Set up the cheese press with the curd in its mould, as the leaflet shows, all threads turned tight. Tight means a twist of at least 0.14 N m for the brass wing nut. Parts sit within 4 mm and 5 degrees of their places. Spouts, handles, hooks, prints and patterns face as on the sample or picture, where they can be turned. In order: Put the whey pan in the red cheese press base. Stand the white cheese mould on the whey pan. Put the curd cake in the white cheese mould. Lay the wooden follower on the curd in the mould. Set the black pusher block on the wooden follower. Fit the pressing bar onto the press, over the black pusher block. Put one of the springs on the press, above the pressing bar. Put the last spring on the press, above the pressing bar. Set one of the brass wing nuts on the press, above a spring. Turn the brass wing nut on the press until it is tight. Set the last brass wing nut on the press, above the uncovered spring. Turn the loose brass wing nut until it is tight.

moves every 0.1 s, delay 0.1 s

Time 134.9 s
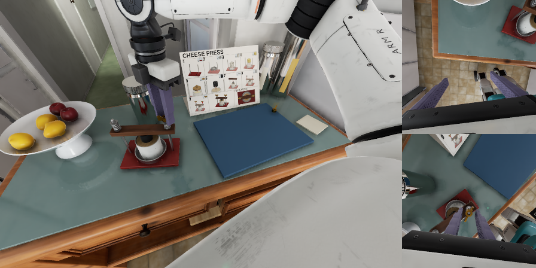C546 R473572334500600500576500435027e548505327 L406560253500600500585500552128e388494180 E469546

hold
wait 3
R500500500500505500500
R500500500500509500500
R500500500500507500500
hold
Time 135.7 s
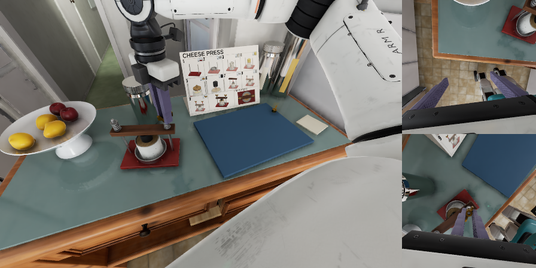C546 R472572334500600500572500430019e548505327 L406560253500600500585500552128e388494180 E469546

hold
R501500500500501500511
hold
hold
hold
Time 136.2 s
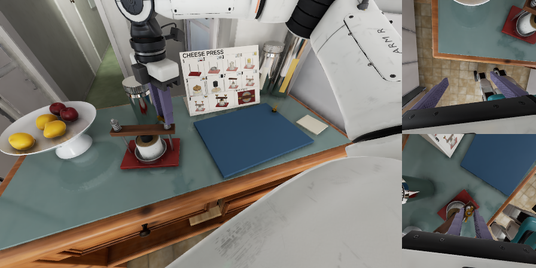C546 R473572333500600500570500429030e548504327 L406560253500600500585500552128e388494180 E469546

R500500500500501500514
hold
R499500500500500500500
hold
R500500500
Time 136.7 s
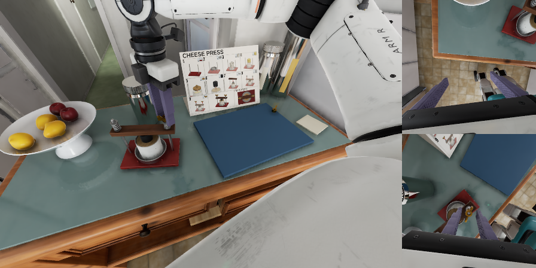C546 R473572334500600500570500428044e548504327 L406560253500600500585500552128e388494180 E469546

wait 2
R500492500
R501482501500500500496
R504473502
R509468504e506487494
R522470511500499500500e517488495
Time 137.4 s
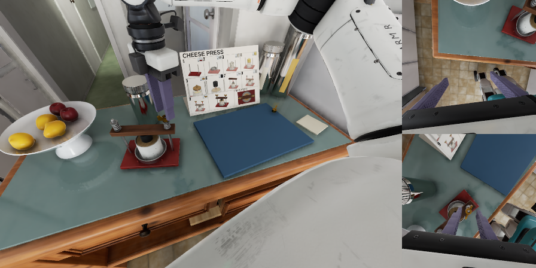C546 R473565334500600500570500428044e548502326 L406560253500600500585500552128e388494180 E469546

R534476518500498500500
R542485522500496500500
R545491523500495499500
R546497524500494499500
R546501524500494500500e535509497
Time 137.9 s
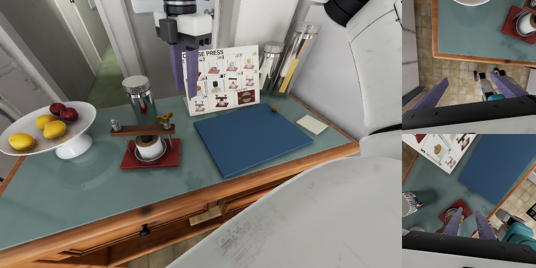C546 R492554343499600500574500432040e563501325 L406560253500600500585500552128e387494180 E469546

R546505524500494500500e534510496
R546507523500493499500e531513496
R546511523500493499500e529515496
R545513523500494499500e528514494
R544514523500494499500
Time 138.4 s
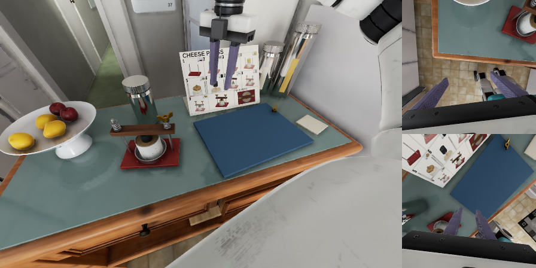C546 R517556357499600499582500442040e582508323 L406560253500600500585500552128e388494180 E469546

R544515523501494499500
R544517522501494500500
R543517522500493500500
R543518522500493499500
R542520522500494499500
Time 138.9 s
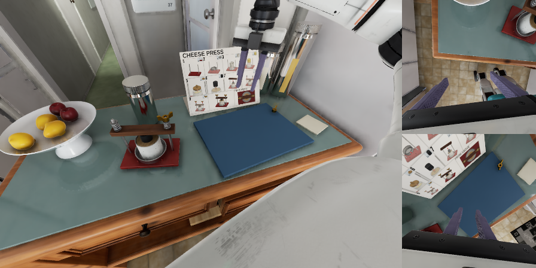C546 R541565369499600500588501452040e595517319 L406560253500600500585500552128e388494180 E469546

R542520523501494500500e512509494
R542520523501493500500
R542520522501493499500
R541521522500494499500
R541522523500494499500
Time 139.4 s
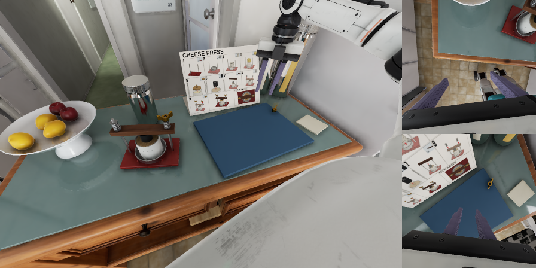C546 R565576381499600500593501464040e601522317 L406560253500600500585500552128e388494180 E469546

R540524522501494500500
R538527521501494500500
R534530520501495499500e492506507
R525531516501497499500e491505508
R518529511
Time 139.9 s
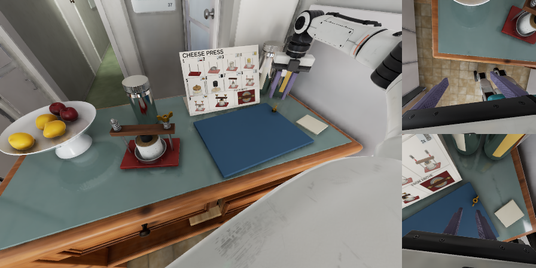C546 R586591393499600499597500474040e598527319 L406560253500600500586500552128e388494180 E469546

R510523506
R504516503
R500508501
hold
hold
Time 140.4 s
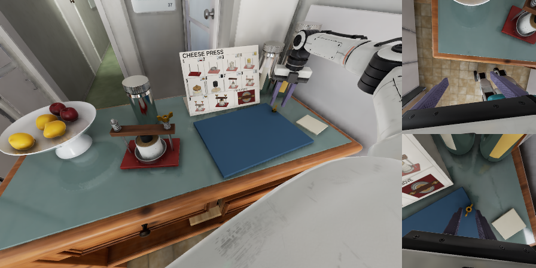C546 R591602396500600500597500475040e596530321 L406560253500600500585500552128e388494180 E469546

hold
R500505500
R500511500
R500515500
R500516500500499500490
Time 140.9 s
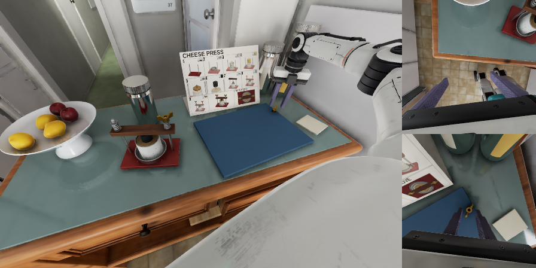C546 R591604396500600500597500475040e596531321 L406560253500600500585500552128e388494180 E469546

R500514500
R500511500
R500506500
hold
hold
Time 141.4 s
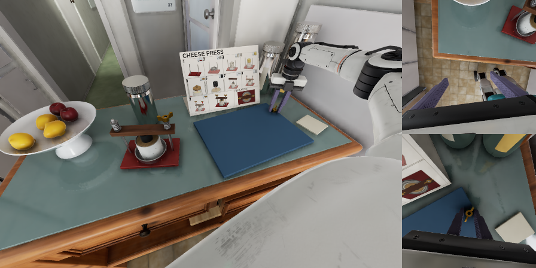C546 R591611396500600500597500476030e596533322 L406560253500600500585500552128e388494180 E469546

R500500500500500500470
hold
hold
hold
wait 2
R500491500
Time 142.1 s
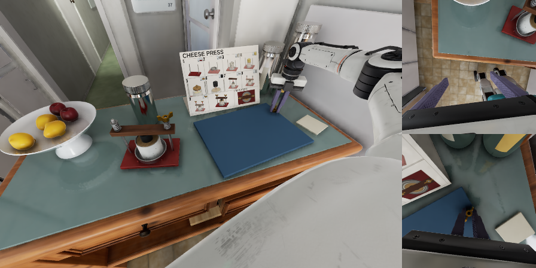C546 R591611396500600500597500476019e596533322 L406560253500600500585500552128e388494180 E469546

R498481499
R490472495
R481468492500498500500
R470467488500496500500e506487495
R461469485499493500500e503487495
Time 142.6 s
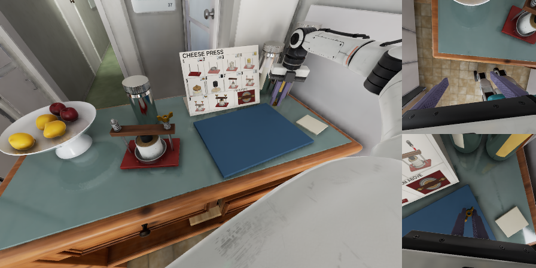C546 R585598394500600501597500478019e598530320 L406560253500600500585500552128e388494180 E469546

R457473482499490500500e501491498
R455477482499488501500e498492500
R454480481499487501500e496492501
R452482481500486501500e493490503
R452483481500485500500
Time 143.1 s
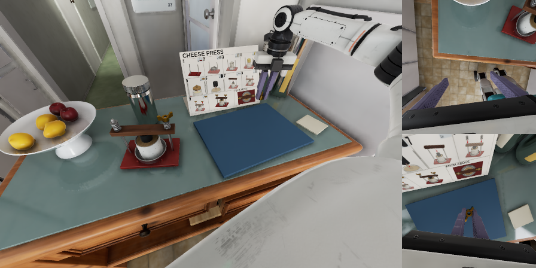C546 R561584384500600500600500498019e599524319 L406560253500600500585500552128e388494180 E469546

R452484480499485500500
R452485480499486501500
R452486481499486501500
R452485480500486500500
R452486480500486500500e476485508
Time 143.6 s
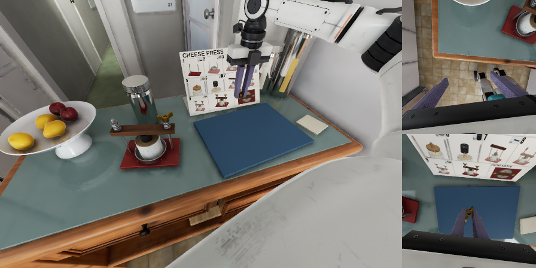C546 R535576373500600500597500526019e591519322 L406560253500600500585500552128e388494180 E469546

R452486480500485501500
R452485480500485501500
R452485480499486500500
R452485480499486500500
R453484480500486501500e466487504
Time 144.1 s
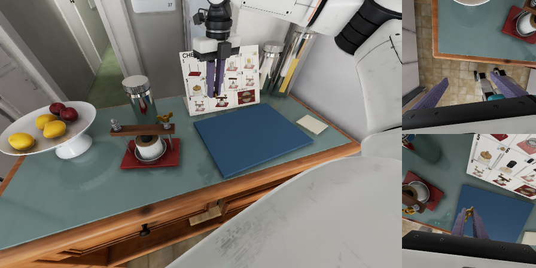C546 R508568362501600500586500551019e575512327 L406560253500600500585500552128e388494180 E469546

R453484479500486501500e464485501
R453483480500486500500
R453484480500485500500
R453485479500485501500
R453485479500486501500
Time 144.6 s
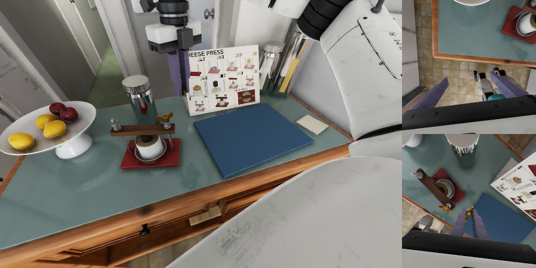C546 R482559350501600499568500573019e554506328 L406560253500600500585500552128e388494180 E469546

R452486480500486500500e454491489
R451490480501486500500e454492486
R451494480501486501500e454498485
R451500481500487501500e453503482
R451507482500489501500
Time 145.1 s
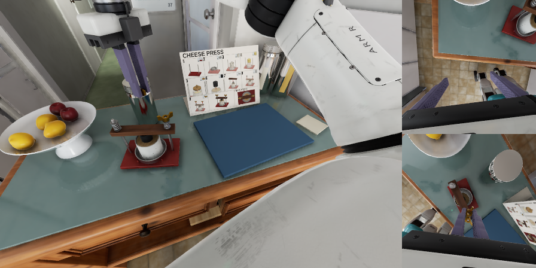C546 R456553339501600500546500589019e529503321 L406560253500600500585500552128e388494181 E469546

R453514484501492501500
R461520487501495501500
R471522491500497500500
R482520496
R491516498
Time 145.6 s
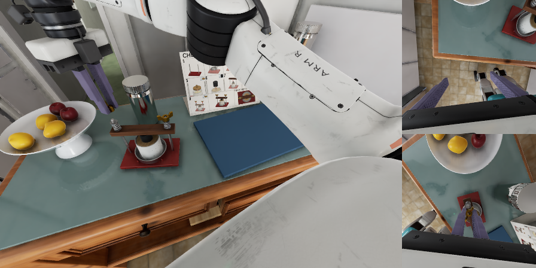C546 R435563331501600499535500593019e506509311 L406560253500600500585500552128e388494180 E469546

R498509500
hold
hold
hold
R499503499
R499507499
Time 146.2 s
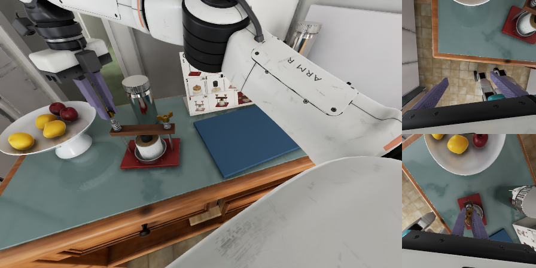C546 R433566331500600500536500593019e504512310 L406560253500600500585500552128e388494180 E469546

R500508500501500501500
R500506500
R500505500
R500505500
hold
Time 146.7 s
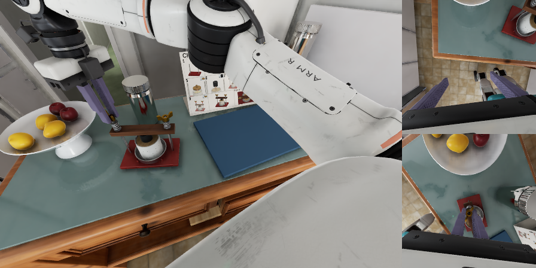C546 R433569331500600501536500593019e505513312 L406560253500600500585500552128e388494180 E469546

hold
R499501500500522500504e499496498
R499501500500544500500
R499501500500551500500
R499501500499552500500e500498498
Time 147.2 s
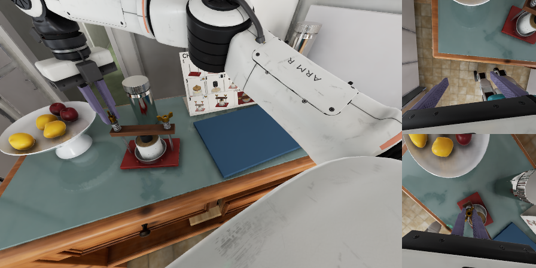C546 R433570331500600500564500577019e505513312 L406560253500600500586500552128e387494181 E469546

R499501499499552500500
R499501499500552500500
R499501500500552500500e500497498
R499501500500552500500
R499501500500553500500
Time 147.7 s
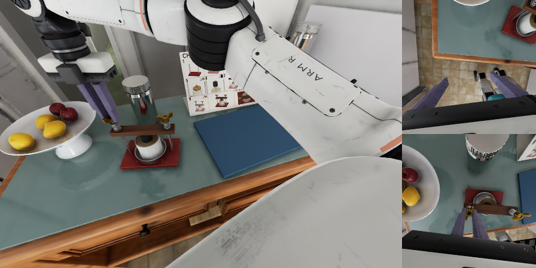C546 R433570331500600500599500490019e505511311 L406560253500600500585500552128e387494180 E469546

R499501500500553501500e501495499
R499501500500552501500
R499501500500552500500
R499501500500552500500e499496497
R499501500500548501537
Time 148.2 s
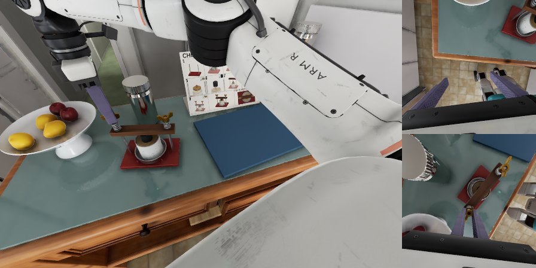C546 R433570331500600500545500411019e505509310 L406560253500600500585500552128e388494180 E469546

R499501500500530500500
R499501500500511500500
R499501500
hold
hold
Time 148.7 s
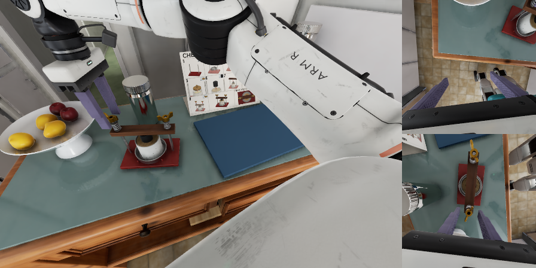C546 R433571331500600500500500400056e505509309 L406560253500600500585500552128e388494180 E469546

R500500500500496500500
R500500500500477500500
R500500500500457500500
R500500500500449500500e501502501
R500500500500447500500
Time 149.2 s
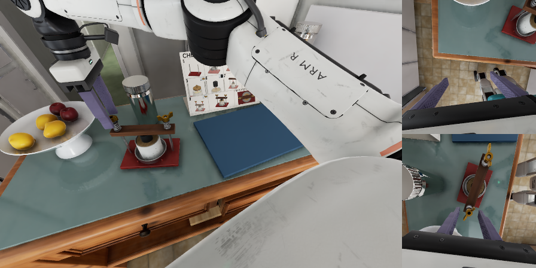C546 R433570331500600500533500406056e505510310 L406560253500600500585500552128e388494180 E469546

R500500500500446500500
R501500500500447500500
R500500501500447500500e500502501
R500500500500447500500
R500500499500447500500
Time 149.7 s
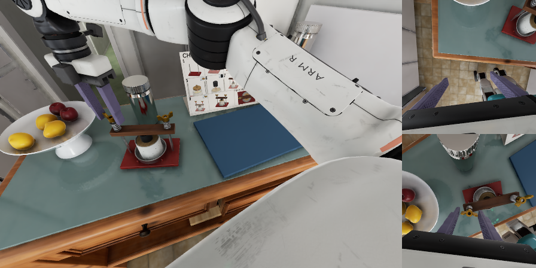C546 R433570331500600500598500478056e505511311 L406560253500600500586500552128e388494180 E469546

R500501500500446500500e499502500
R500500501501446500500
R500499500501447500500
R500500499500447499500
R500501500500447500500e499502501
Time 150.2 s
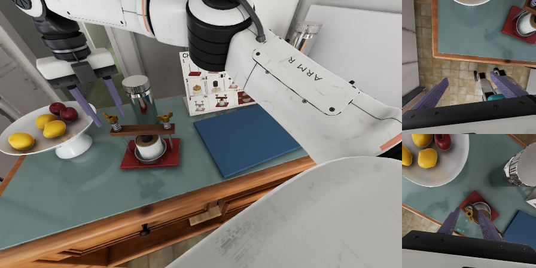C546 R433570331500600500570500571056e506512312 L406560253500600500585500552128e388494180 E469546

R500501500500447500500
R501499501500446500500
R500500500500446500500
R500500500501447500500e500501501
R500500500501447500500
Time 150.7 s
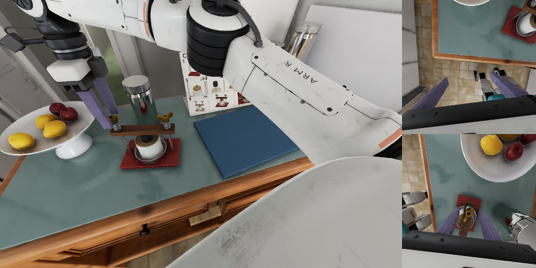C546 R433570331500600500477500597056e505515313 L406560253500600500585500552128e388494180 E469546

R500500500500447500500e500500500
R500500500500447500500
R499500500500446500500
R500500500500446500500
R500500500500447500500e501500500
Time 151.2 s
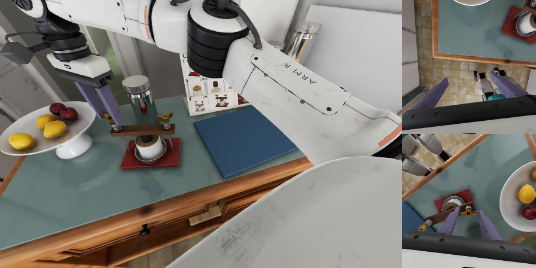C546 R433570331500600500405500532056e505516313 L406560253500600500585500552128e388494180 E469546

R500500500500447500500
R500500500500447500460
R500501500500447500460
R500500500500450500460e502500500
R500500500500469500500
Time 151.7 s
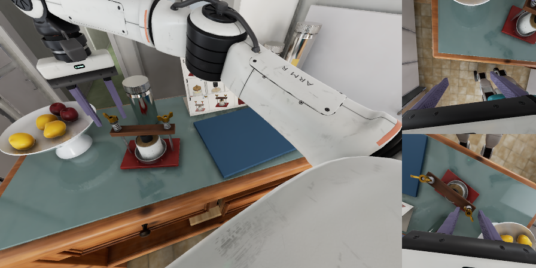C546 R433571331500600500422500437056e505517313 L406560253500600500585500552128e388494180 E469546

R500499500500489500467
hold
hold
hold
R500500500500500501493
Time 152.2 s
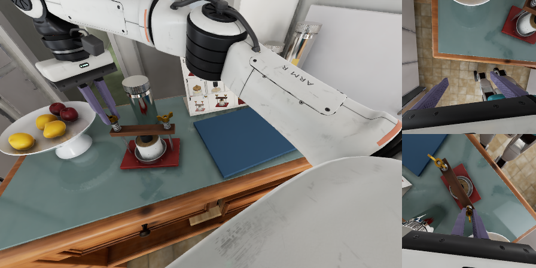C546 R433571331500600500443500418019e505517313 L406560253500600500585500552128e388494180 E469546

hold
hold
R500500500500523500500
R500500500500545500500
R500500500500553500500e501497499
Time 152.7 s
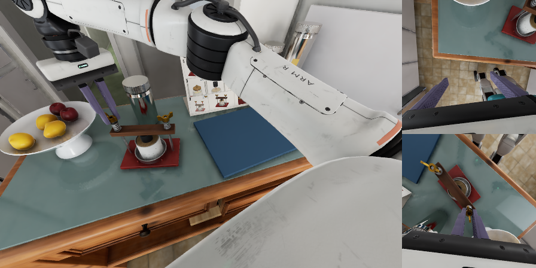C546 R433571331500600500425500433019e505517313 L406560253500600500585500552128e388494180 E469546

R500500500500553500500
R500500500500553500500
R500500500500554500500
R500500499500554500500e501496499
R500500499500553500500
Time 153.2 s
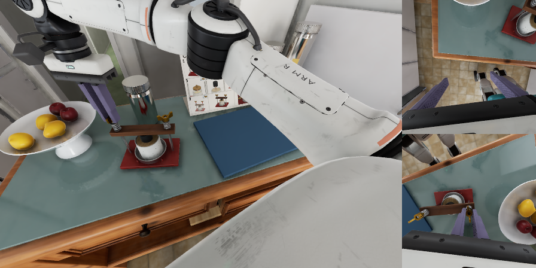C546 R433570331500600500404500528019e505516313 L406560253500600500585500552128e388494180 E469546

R500500499500553500500
R500500499500553500500e501495499
R500500499500554500500
R500500499500554500500
R500500499500553500500
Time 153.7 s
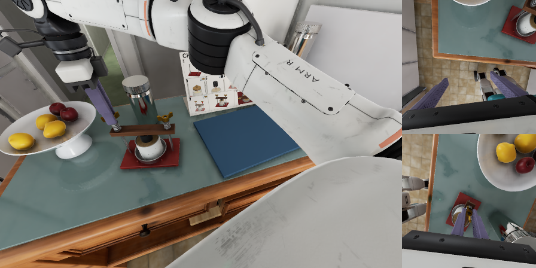C546 R433571331500600500473500596019e506514313 L406560253500600500586500552128e388494180 E469546

R500500499500553500500
R500500499500554500500e500496498
R500500499500554500500
R500500499500553500500
R499500499500553500500e500497498
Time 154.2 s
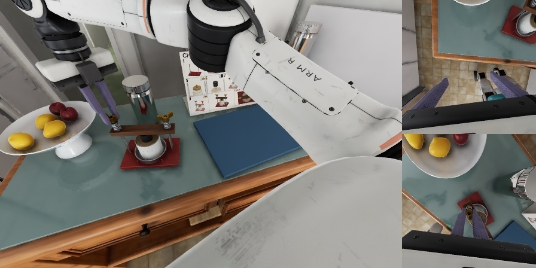C546 R434570331500600500567500574019e506513312 L406560253500600500585500552128e388494180 E469546

R499500499500553500500
R499500499500554500500
R499500499500554500500e501495497
R499500499500553500500
R499500500500553500500
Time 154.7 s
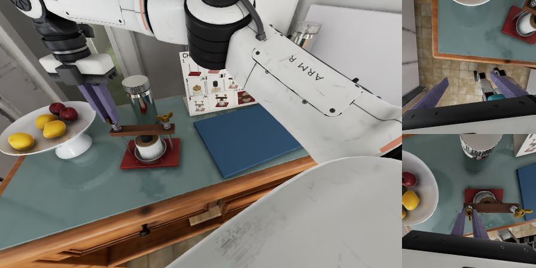C546 R433571331500600500598500482019e505511311 L406560253500600500585500552128e388494180 E469546

R499500500500553500500
R499500500500554500500e501495497
R499500500500554500500
R499500500500553500500
R500500500500549500537
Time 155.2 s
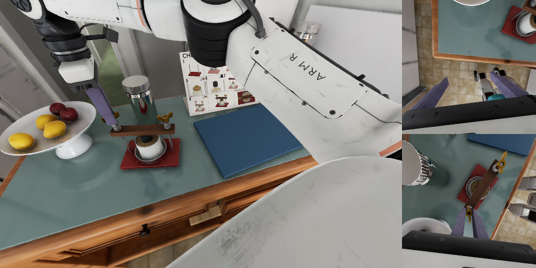C546 R433571331500600500537500407019e505510310 L406560253500600500585500552128e388494180 E469546

R500500500500531500500e501496498
R500500500500511500500
hold
R499500499500500500500
R500500500
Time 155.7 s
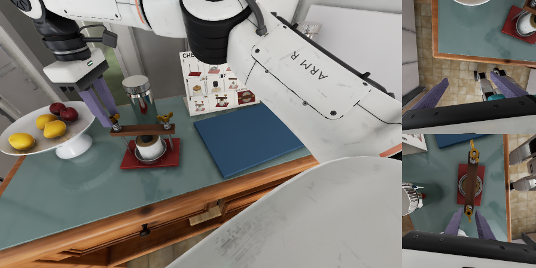C546 R433571331500600500500500400049e505508309 L406560253500600500585500552128e388494180 E469546

hold
hold
R500500500500496500500
R500500500500477500500
R500500500500456500500
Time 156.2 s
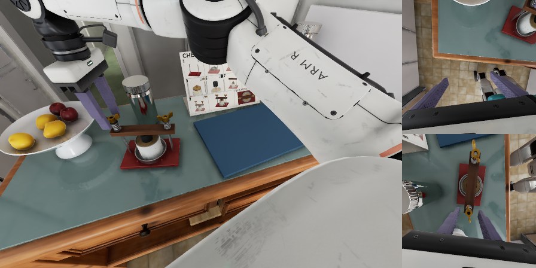C546 R433571331500600500507500400056e505508309 L406560253500600500585500552128e388494180 E469546

R500500500500447500500
R500500500500445500500e501501501
R500500500500445500500
R500500500500445500500
R501501500500445500500
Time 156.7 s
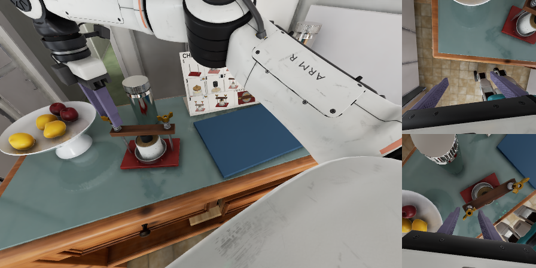C546 R433571331500600500588500453056e505510311 L406560253500600500585500552128e388494181 E469546

R500500500500445500500e500502501
R500500500500445500500
R500500500500445500500
R501500500500446500500e499501501
R500500500501446500500
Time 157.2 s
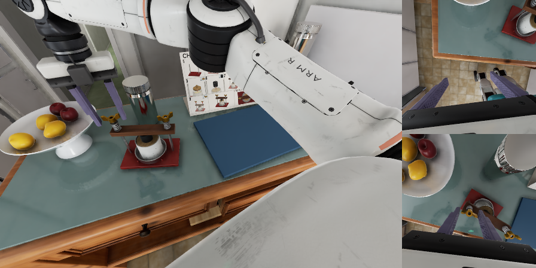C546 R433571331500600500585501552056e506513312 L406560253500600500585500552128e388494180 E469546

R500499500501445500500
R500500500500445499500
R500500501500445500500e499502500
R500501500500445500460
R500500500500445500460
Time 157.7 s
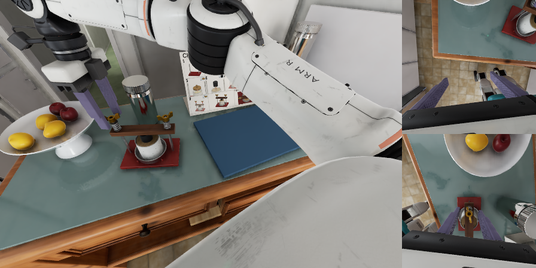C546 R433571331500600500498500600056e505514312 L406560253500600500585500552128e388494180 E469546

R500500499500449500460
R500500500501468500469
R500500500501489500500
Re500496499
R500500500500500500500
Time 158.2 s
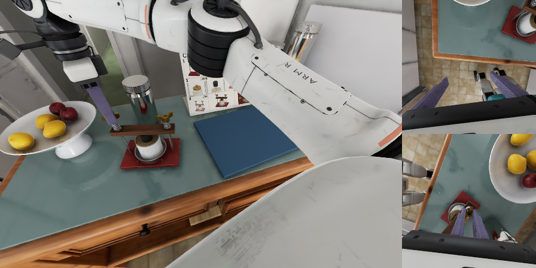C546 R433571331500600500442500582019e505515313 L406560253500600500585500552128e388494180 E469546

R500500500500500500493
hold
hold
R500500500500523500500
R500500500500546500500
R500500500500554500500e501496499
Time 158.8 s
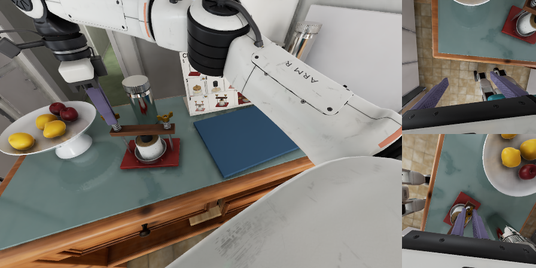C546 R433571331500600500463500593019e505514313 L406560253500600500585500552128e388494180 E469546

R500500500500555500500
R500500500500555500500
R501500500500555500500
R501500500500555500500e501496499
R501500500500555500500
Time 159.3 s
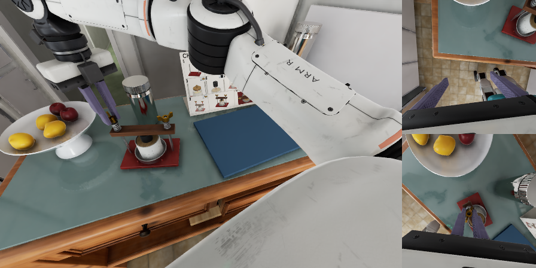C546 R433571331500600500561500579019e506514312 L406560253500600500585500552128e388494180 E469546

R500500500500555500500
R500500500500555500500e500495497
R500500500500555500500
R501500500500555500500
R500500500500555500500
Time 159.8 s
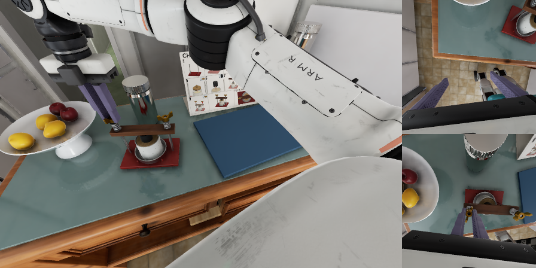C546 R433571331500600500599500487019e505511311 L406560253500600500585500552128e388494180 E469546

R500500500500555500500e501495497
R500500499500555500500
R500500499500555500500
R500500499500555501500e502495500
R500500500500552500537
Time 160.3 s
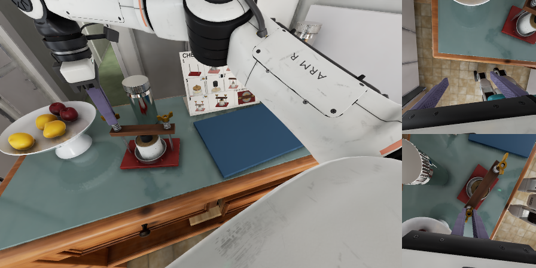C546 R433571331500600500539500408019e505510310 L406560253500600500585500552128e388494180 E469546

R500500500500532500500
R500500500500511501500
hold
R500500500500500500500
R500500500
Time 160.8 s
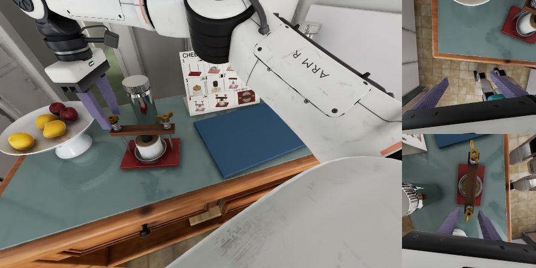C546 R434571331500600500500500400056e506508310 L406560253500600500585500552128e388494180 E469546

R500500500500496500500
R500500500500477500500
R500500500500457500500e500501500
R500500500500447500500
R500500500500445500500
